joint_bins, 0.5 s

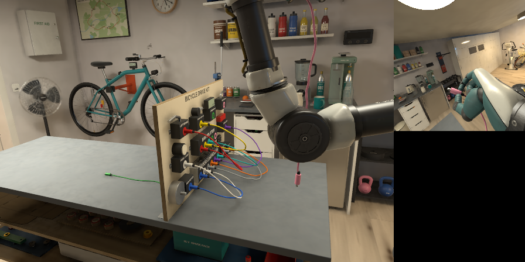R joints 75 -12 91 -126 -105 69, 318 -296 655, 11 -88 -46, -88 -30 36, 2, tips 18 34 106, 19 56 108, 6 45 62, -10 43 56, -22 42 51. Torso joints 413. Base. Camera 385 419 560, 25 -93 -29, -97 -24 -5

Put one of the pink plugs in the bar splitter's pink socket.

128 129 130 129 129 126 0 128 128 128 128 128 128 128 128 128 128 128 128 128 128 128 128 119 109 133
